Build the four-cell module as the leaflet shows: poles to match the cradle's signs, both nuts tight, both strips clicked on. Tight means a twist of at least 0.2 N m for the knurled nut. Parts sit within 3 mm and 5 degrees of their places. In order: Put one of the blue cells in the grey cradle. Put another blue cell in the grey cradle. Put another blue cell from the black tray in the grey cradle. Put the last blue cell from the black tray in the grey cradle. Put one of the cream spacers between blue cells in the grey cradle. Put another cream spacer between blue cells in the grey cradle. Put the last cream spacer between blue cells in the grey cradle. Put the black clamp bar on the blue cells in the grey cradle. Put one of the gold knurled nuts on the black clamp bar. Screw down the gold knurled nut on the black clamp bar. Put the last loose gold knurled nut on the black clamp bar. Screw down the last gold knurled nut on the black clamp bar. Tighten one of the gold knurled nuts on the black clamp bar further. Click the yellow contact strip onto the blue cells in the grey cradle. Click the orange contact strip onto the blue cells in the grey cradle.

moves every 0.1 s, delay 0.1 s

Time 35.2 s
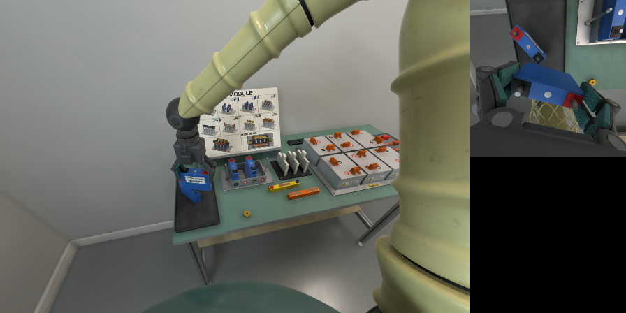C540 R471610357499600500598501481100e561479325

R541494539500535499500e512493489
R542495539501535499500e510493490
R542495539501535499500e507495492
R542497539501535499500e504497495
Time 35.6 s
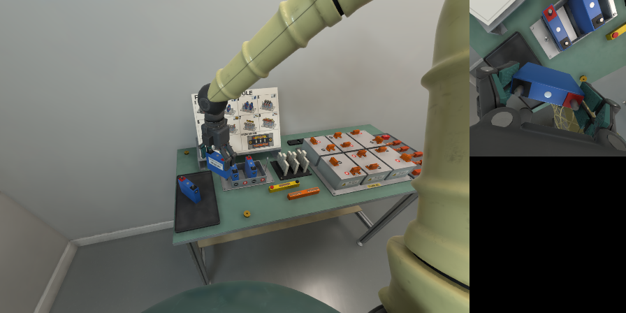C540 R489608374499600500575501434100e568476321

R540507538501533499500
R536519534500530499500
R525530525500522499500
R515536515501513499500e488514519
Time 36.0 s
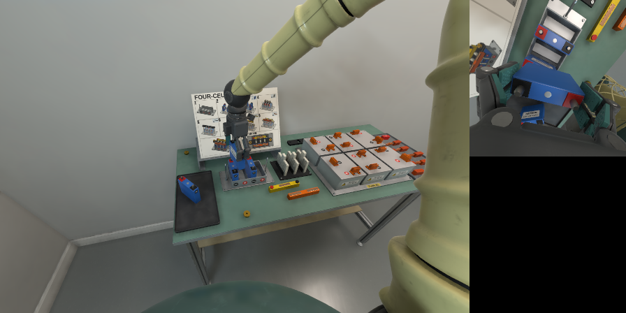C540 R507612390499600499534500406100e568477322

R508531507501507499500
R503520501
R499509499
R498501499
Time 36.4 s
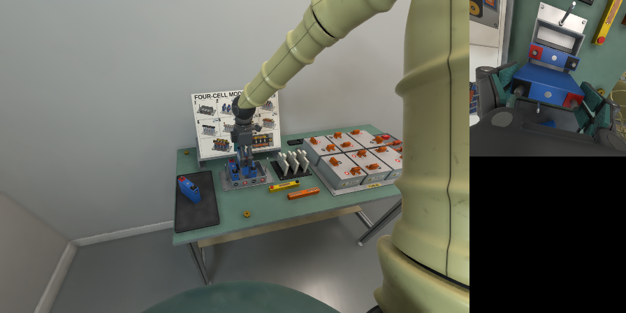C540 R511626394500600499521499402100e564482328

hold
hold
hold
hold
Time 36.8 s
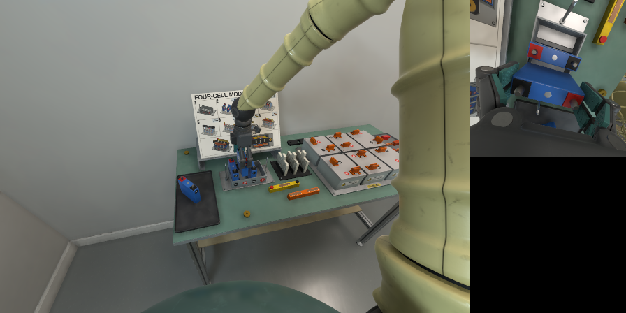C540 R511627394500600500521500402100e563482329

hold
R499498499
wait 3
R501501499501500501500
R501505499501501502500
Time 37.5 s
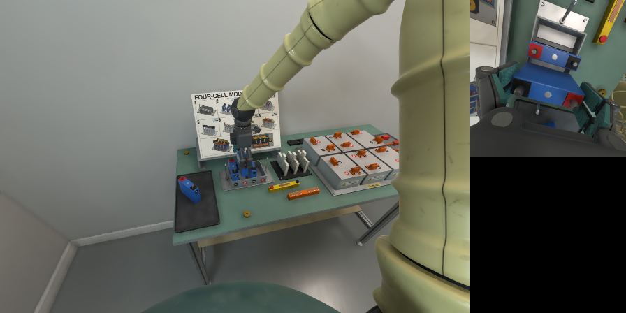C540 R511627394500600500521500402100e563482329

R500509500
R500512500
R500520500
R500525499e494514514
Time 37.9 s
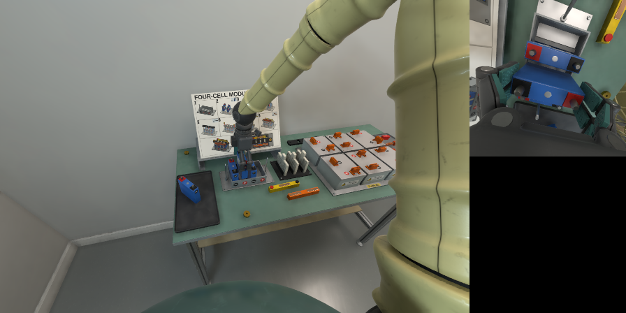C540 R511631394498600500521501402100e563484331

R500521499e496512512
R500513500e496508507
R500504499e498503503
R499500499e500501501
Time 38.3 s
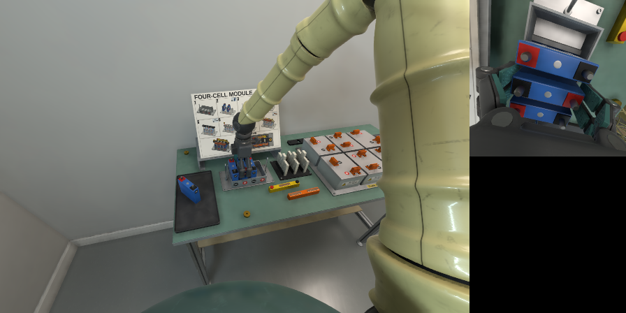C540 R511640394499600500521501402100e560488336

hold
hold
R500499500500500500514
R500499499
